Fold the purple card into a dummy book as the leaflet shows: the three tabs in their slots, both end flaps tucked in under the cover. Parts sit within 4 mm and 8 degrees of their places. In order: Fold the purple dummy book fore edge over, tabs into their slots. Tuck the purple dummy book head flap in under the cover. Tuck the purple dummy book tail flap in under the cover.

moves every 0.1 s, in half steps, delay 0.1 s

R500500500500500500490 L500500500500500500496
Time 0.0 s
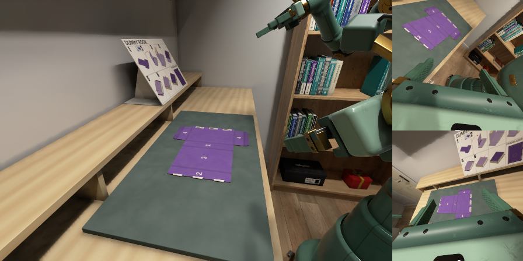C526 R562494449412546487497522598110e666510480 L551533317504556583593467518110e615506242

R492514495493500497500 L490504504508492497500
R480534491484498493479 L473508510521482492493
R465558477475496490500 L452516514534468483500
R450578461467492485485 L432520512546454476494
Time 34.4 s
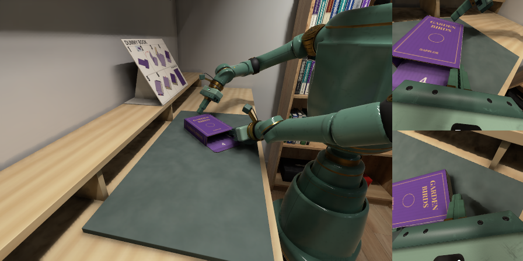C526 R502578460444576469452500588000e582536529 L535587423456542579587501548002e590531322

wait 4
R500500500
hold
hold
R505494478500486500500 L499498503502500499514
R512490455500474500500 L499496503
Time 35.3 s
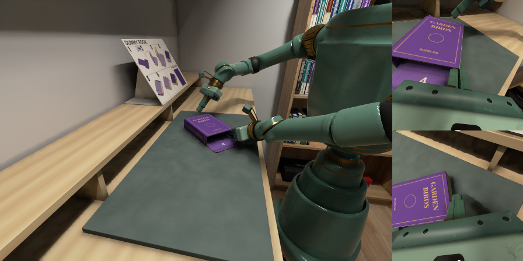C526 R501577460444577469452500587000e582535529 L535587423456542579587501548002e590531322

R517492440500466500500
R521494435500462500500 L501496497
R518498439498464501500 L506494491
R517504452498470501500 L513488483
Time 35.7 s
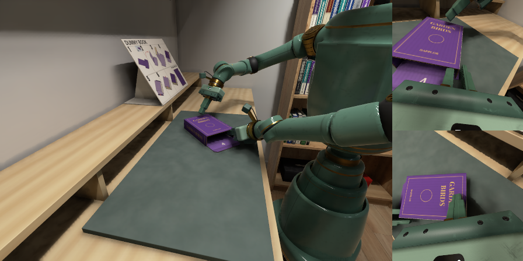C526 R504576448453577457432500573000e578535526 L535587423456542579587500548016e590531322

R511510472500482500500 L516484473
R504516491 L518482468
R502522499 L520480468
R501522502 L519482469500498500484
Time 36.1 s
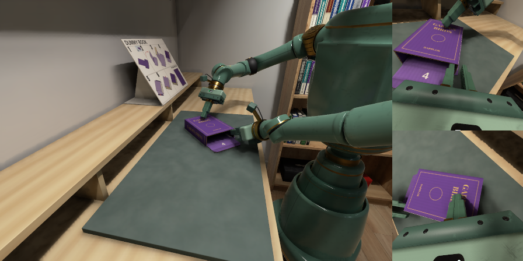C526 R506579441460577450422500563000e576536522 L538583418456542579587500549016e592528316

L503490475499480494500
R501516502 L486500478497458488500
L479504478497444483500
L480504475494438480500
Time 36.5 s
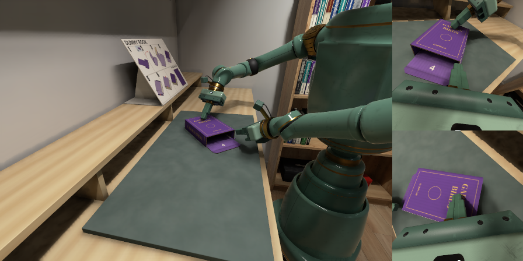C526 R506579441459576449422499562000e577537522 L539581412446545571579497562000e594523313

L482504471493436481500
L482504471493436481500
R501516502 L485506472494434480500
L487504472494434480500
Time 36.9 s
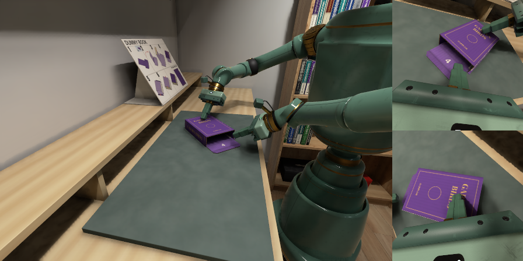C526 R506579441459576449422499562000e577537522 L535582405427557538541491591000e589524319

L488504470493434481500e474520556
L491504470493436481500e474516561
L492504472494434480500
L493504474494436480500
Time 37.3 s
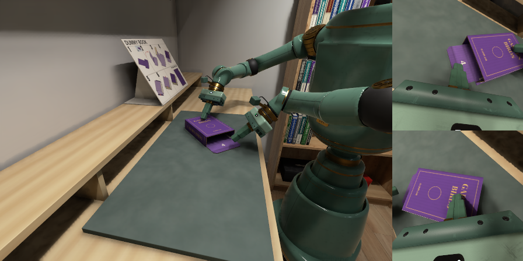C526 R506579441459576449422499562000e577537522 L533583399427568499492493599000e585528330

L494502480495448484500
L497500488495462489500
L500502493499480494500
L499500498499494498500
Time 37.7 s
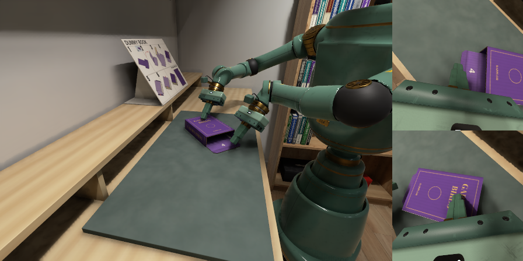C526 R506579441459576449422499562000e577537522 L532583394442576471454499589000e582531341

hold
hold
L494524494500504500500
L489542490500506500500
